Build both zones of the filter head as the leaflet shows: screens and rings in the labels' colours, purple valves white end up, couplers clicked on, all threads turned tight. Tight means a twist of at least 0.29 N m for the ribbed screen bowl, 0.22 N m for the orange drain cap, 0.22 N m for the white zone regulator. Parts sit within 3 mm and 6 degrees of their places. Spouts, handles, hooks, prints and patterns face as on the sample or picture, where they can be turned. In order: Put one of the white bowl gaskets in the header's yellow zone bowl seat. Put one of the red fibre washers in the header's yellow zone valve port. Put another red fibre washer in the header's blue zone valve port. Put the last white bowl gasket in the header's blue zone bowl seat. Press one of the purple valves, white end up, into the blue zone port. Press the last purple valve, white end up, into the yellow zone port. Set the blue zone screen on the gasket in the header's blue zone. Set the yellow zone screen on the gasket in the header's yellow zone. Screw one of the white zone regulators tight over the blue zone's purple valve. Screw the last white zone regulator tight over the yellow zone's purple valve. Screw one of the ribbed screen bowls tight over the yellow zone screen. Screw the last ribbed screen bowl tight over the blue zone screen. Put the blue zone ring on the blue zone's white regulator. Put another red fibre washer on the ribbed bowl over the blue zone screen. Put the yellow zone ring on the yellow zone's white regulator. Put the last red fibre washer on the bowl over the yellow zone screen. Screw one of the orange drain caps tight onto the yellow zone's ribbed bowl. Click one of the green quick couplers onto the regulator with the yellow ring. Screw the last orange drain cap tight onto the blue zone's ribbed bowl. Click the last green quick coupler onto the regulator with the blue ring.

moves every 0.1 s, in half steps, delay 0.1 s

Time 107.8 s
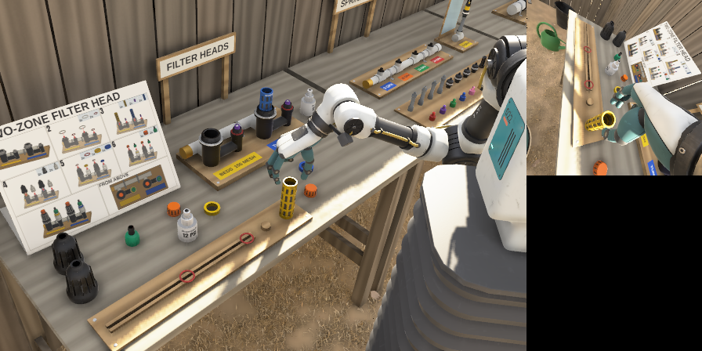C540 R534714501500600500402500480050t515515624i523580625m507580625r490540566l479540559e633686502

R500530498t500498500i500499500m500499500r500500501
R499520496
Rm500501500
R500500498
hold
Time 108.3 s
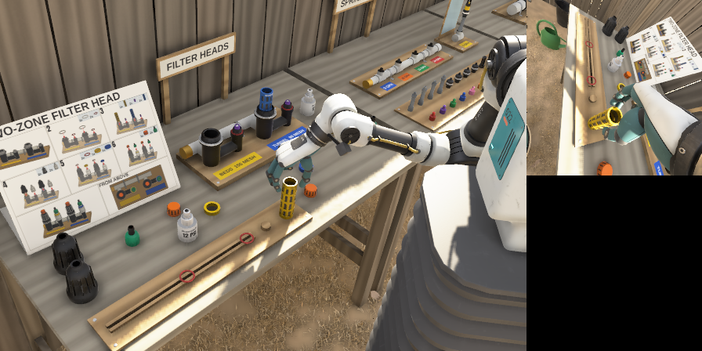C540 R534720501500600500402500480048t515515624i523578625m507578625r490540566l479539560e635687499

hold
hold
hold
R500498500
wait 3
Rt500505500i500496500m500495500
R500500498
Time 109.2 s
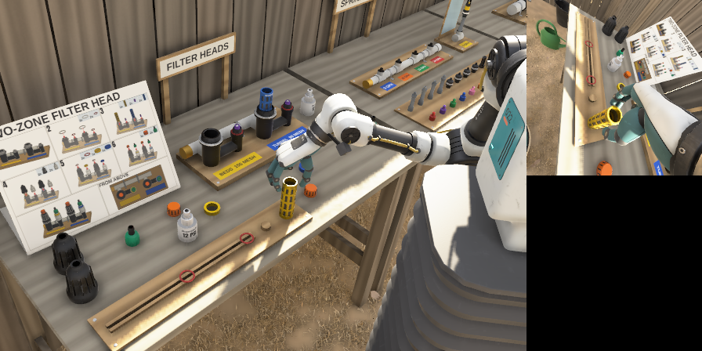C540 R534720501500600500402500480048t515515624i523578625m507578625r490540566l479539560e635687499

Ri500496500m500495500
Rt500504500i500496500m500495500
Ri500496500m500495500
Rt500503500i500496500m500495500
Rt500503500i500496500m500495500
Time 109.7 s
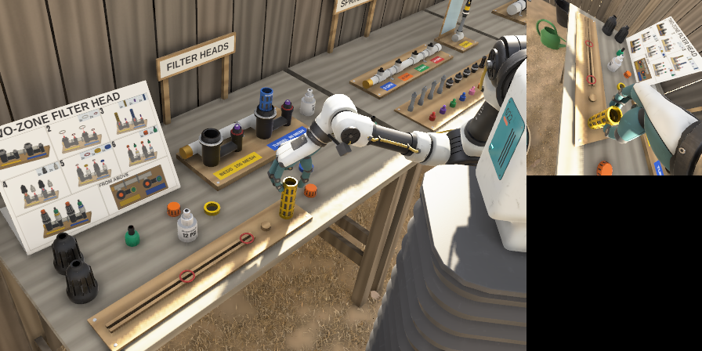C540 R534721501500600500402500480035t515521624i523571625m507571625r490540566l479539560e635687499

Rt500499500i500496500m500500499
Ri500496500
Rt500504499i500499500m500497499r500500499
R498492498t501512498i500498499m500494499r500500497l500501498
R496464501l501500497
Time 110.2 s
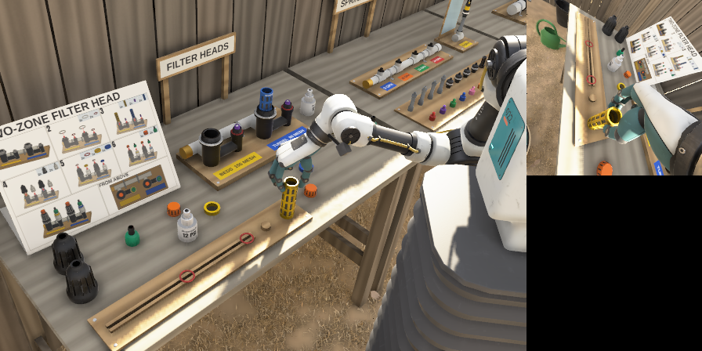C540 R534721501500600500402500480033t515520624i524568625m507569625r490540566l479539560e635687499

R489434507t501512498i499496499m499494498r500500497l501500497
R469422526t500512498i499495499m499493498r500500497l501501497
R447430545r500500497l501500497
R431444559t500512498m500492498r500500497l500500498
R424458564t501513498r500500497l500500498
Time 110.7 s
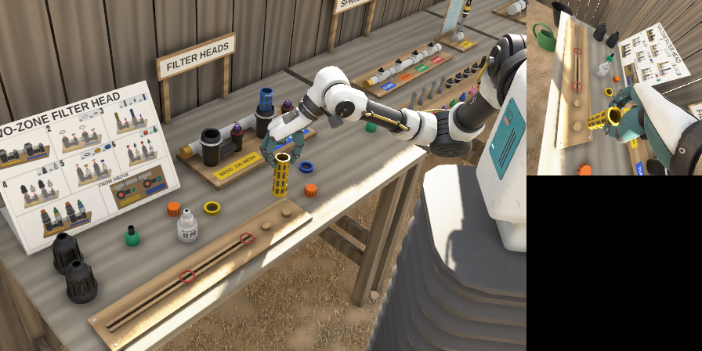C540 R526705509500600500402500480031t515523624i523568625m506568625r490540561l479539555e627682510

R422464565t501514497i499494499l500500498
R422464565t501516497m500491497r500501498l500501498
R423464567t501517496i499493498r500501498
R425464566m500490496l500501499
R423462567r500501499l500501499
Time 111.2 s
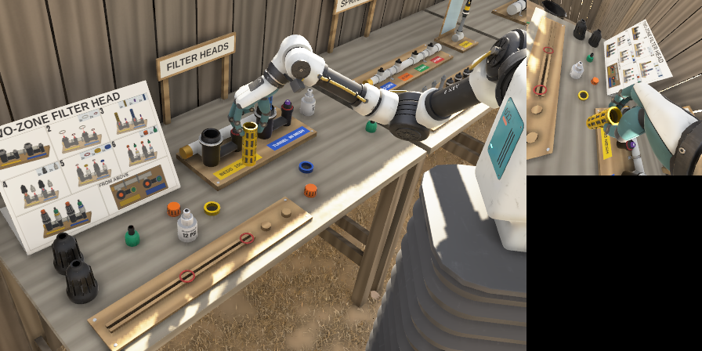C540 R503695529501600499402501480030t516523624i523568625m506568625r490541557l479540552e598672514

R425464566
R428468563
R434470560r499501499l500501499
R444486550
R459508536
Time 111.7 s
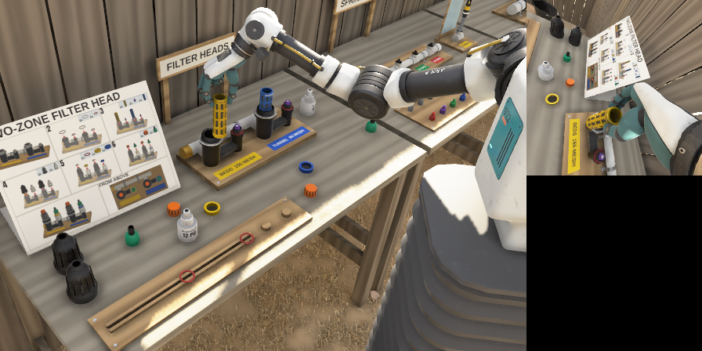C540 R485688545501600499402501479030t516523624i523568625m507568625r490542556l478542551e577658512

R478514521
hold
R502498500
hold
hold
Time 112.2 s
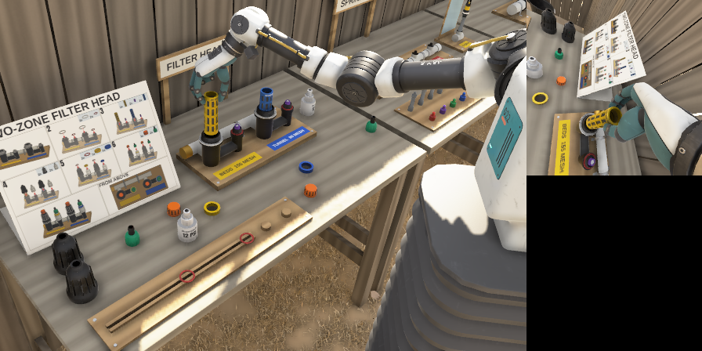C540 R481691549501600500402501480030t516523624i523568625m507568625r490542556l478542551e569649511

hold
hold
hold
R507494496
hold
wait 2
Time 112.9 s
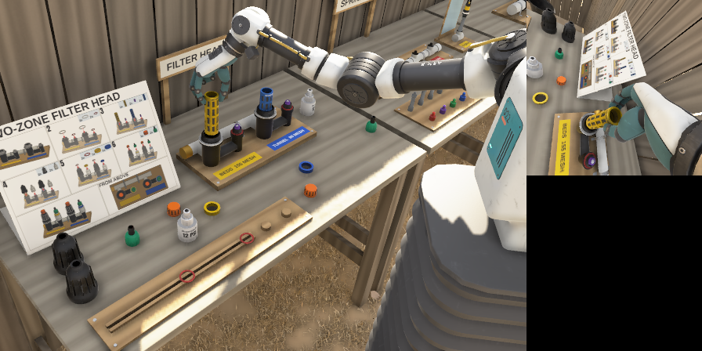C540 R481690549501600500402500480030t516523624i523568625m507568625r490542556l478542551e569650511

R502498498
R500500500
R500502502
R501504504
R502504502
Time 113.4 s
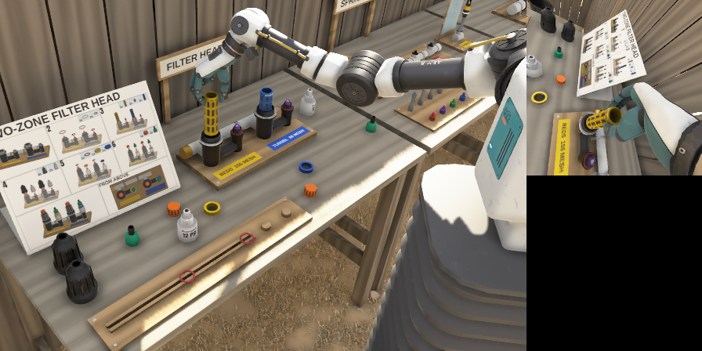C540 R481692550501600500402501480030t516523624i523568625m507568625r490542556l478542551e569649511

R503506497
R503508495
R503508497
R503506497
R503506497t500517496i500494499r500501500
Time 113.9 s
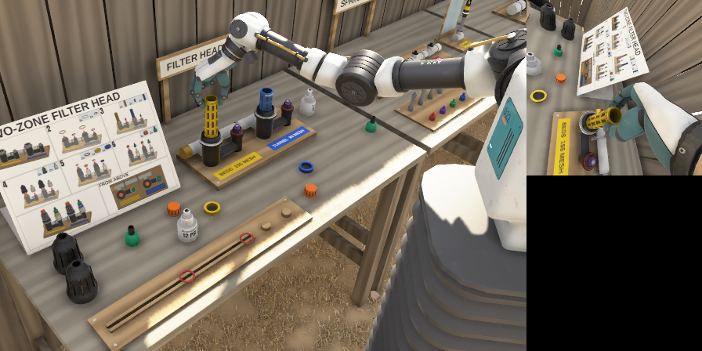C540 R481695550501600500402501480030t516523624i523568625m507568625r490542556l478542551e568648511

R503508497
R503506497
R503506495
R503508495
R503508497
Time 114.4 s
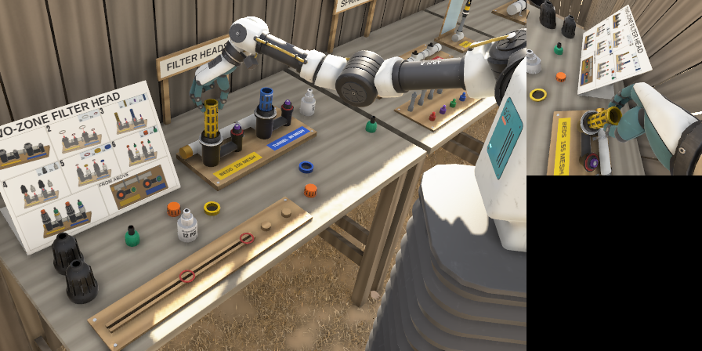C540 R481698550501600500402500480030t515523624i524568625m507568625r490543556l478542551e568649510

R503506497
R503506497
R503508497
R503506495
R503506495
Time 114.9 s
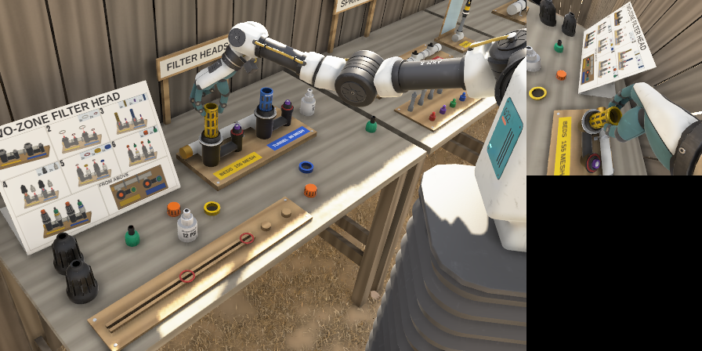C540 R481701550501600500402500480030t515523624i524568625m507568625r490543556l478542551e568648510

R503508497
R503506497
R503506495
R503506495
R503506497
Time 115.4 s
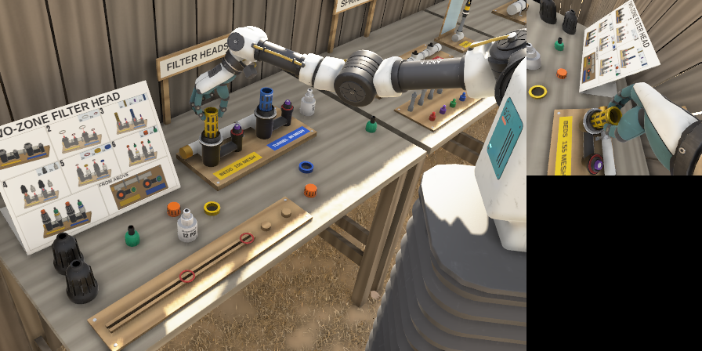C540 R481704550501600500402501480030t515523624i524568625m507568625r490543556l478542551e567648509

R503506497
R503506497
R503506497
R505506497
hold
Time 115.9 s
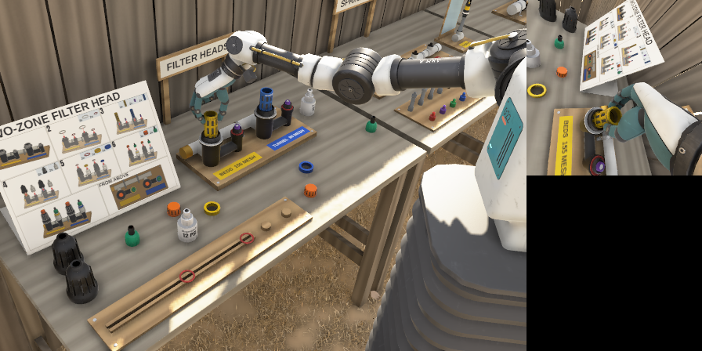C540 R480707550500600500402500480030t515523624i524568625m507568625r490543556l478542551e566646509

R505500497
hold
hold
R503498497t500508498i499497499m500494498
Rt500501500i500499500m500499500
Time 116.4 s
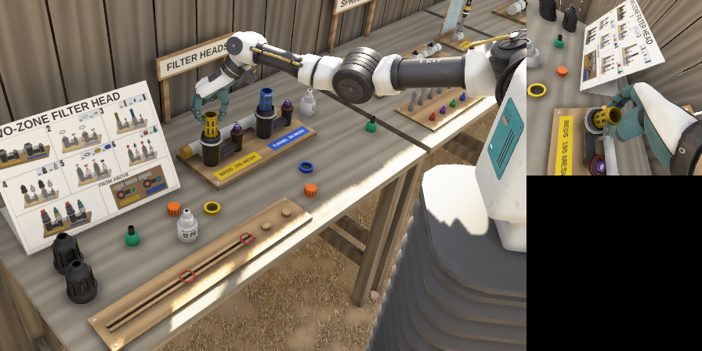C540 R480707550500600500402500480030t515523624i524568625m507568625r490543556l478542551e566646509

Rt500498500i500502500m500502500
Rt500496500i500505500m500505500
Rt500493500i500509500m500509500r500499502l500499501
Ri500508500r500499504l501497503
Rt500498500i500505500l500499504
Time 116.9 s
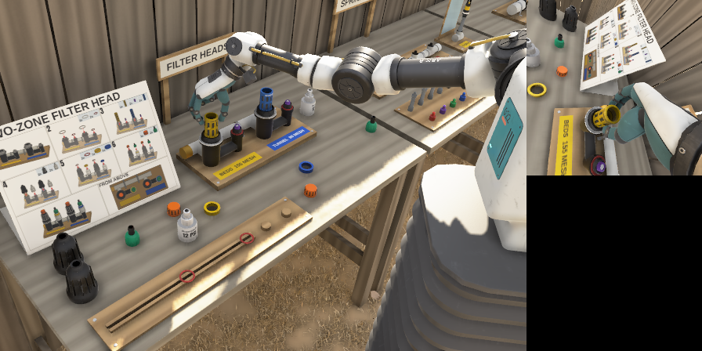C540 R480707550501600500402501480043t515517624i524574625m507575625r490542557l478541551e565646509

Rr500499507l500499503
Rr500499505l501499506
Rr500499505
R505492495r500500502
R507492494
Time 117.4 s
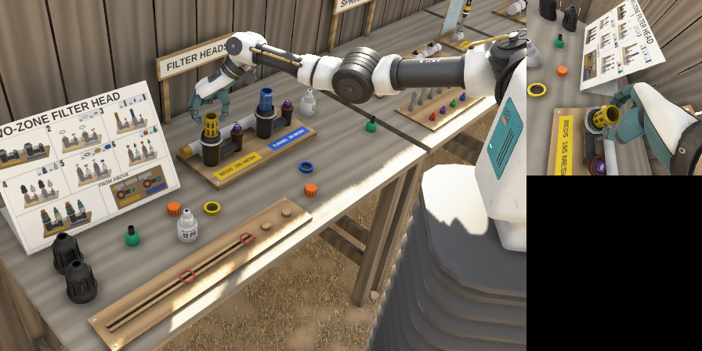C540 R480707550500600500402500480047t515516624i524578625m507578625r490540565l479539559e566646509

hold
hold
hold
R502464491500502500500
R501436479500504500500
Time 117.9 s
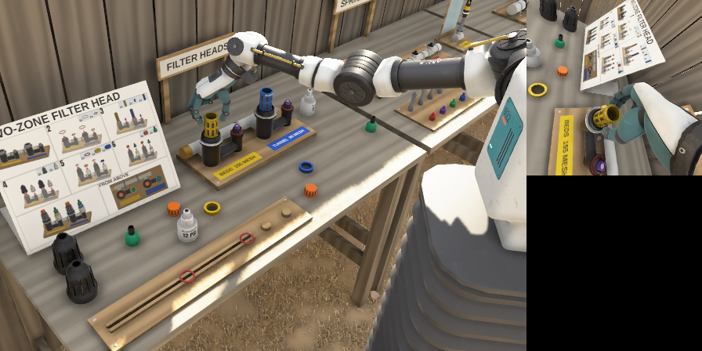C540 R481707550501600500402501480047t515516624i524578625m507578625r490541566l479539559e567647509

R498440447500508500500
R495464415500512500500
R491494397500514500500
R489514396500516500500
R489530396500516500500
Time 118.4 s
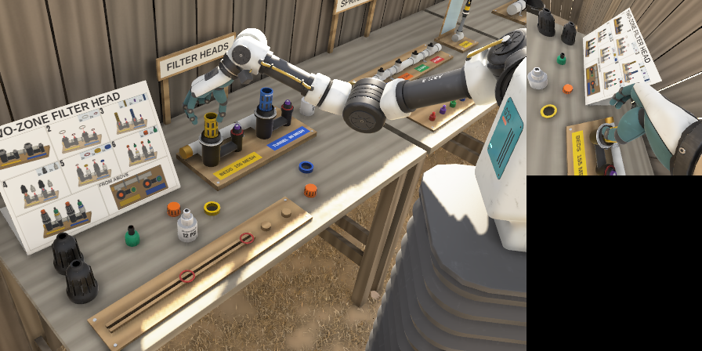C540 R479698532500600500401500490047t515516624i524578625m507578625r490541566l479539559e573661503

R490536402500516500500
R492540403500514500500
R490542404500514500500
R490542404500516500500
R490542404500516500500
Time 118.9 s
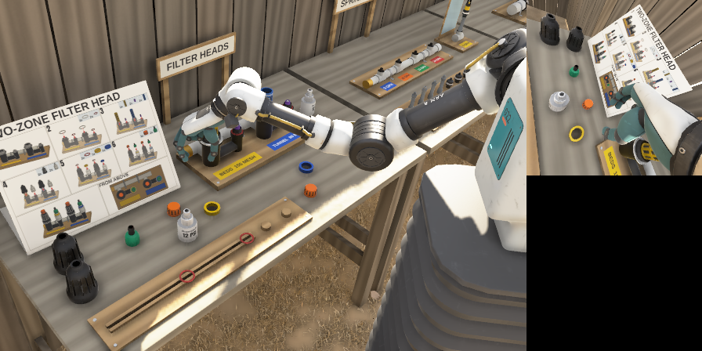C540 R476709506500600500400500504047t515516624i524578625m507578625r490541566l479539559e574672484

R491542406500514500500
R491540406500514500500
R494536417502512500500
R496526437502510500500
R498514464
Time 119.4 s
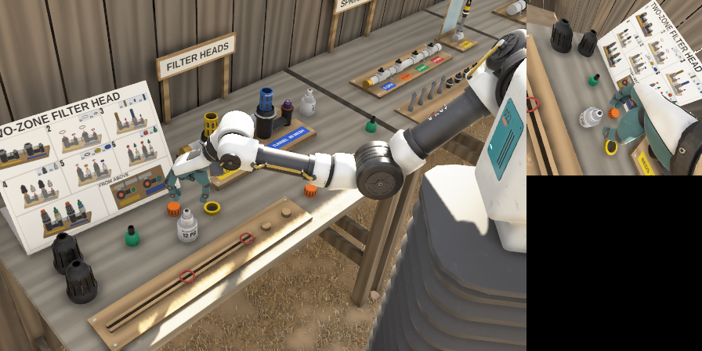C540 R473720483501600500401501517047t515516624i524578625m507578625r490541566l479539559e575675464

hold
R502498498
hold
R502496498
hold
R500496498
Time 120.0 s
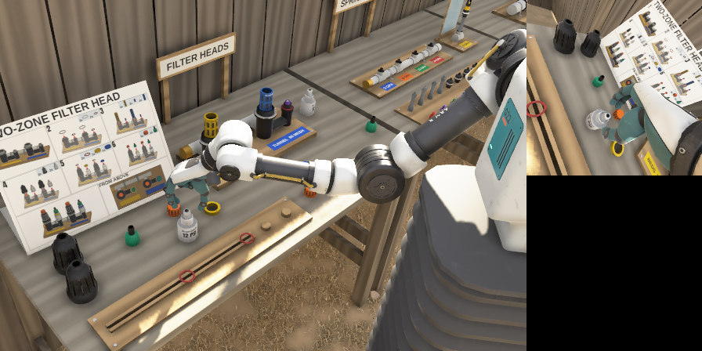C540 R473721480501600500402501519047t515516624i524578625m507578625r490541566l479539559e575675461

hold
R500498500
hold
hold
hold
R499508496t500503500i500499500m499498500
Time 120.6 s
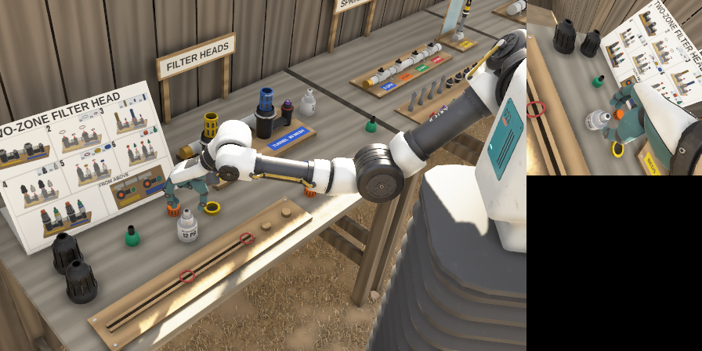C540 R473722480501600500402501519047t515516624i524578625m507578625r490541566l479539559e574675461

R497522497t500509499i499496500m499496499r500500499l500501499
R497534497t500503500i500499500m500498500r500499500l500501500
R500540498t500509499i500495500m500495499r500500499l500500499
R502530498t500497500i500499500m500500501r500500501l500500501
R502516500
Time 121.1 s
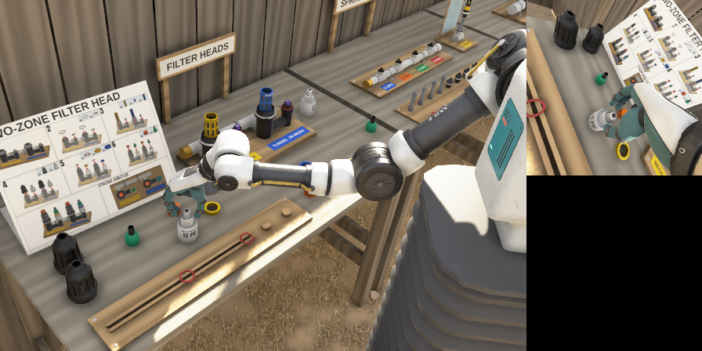C540 R472729480501600500402501519038t515522624i524575625m506575625r490540565l479539559e573674461

R502506500i500502500
Ri500501500
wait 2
R502498498t500505500i500495500m500494499
hold
R502498498
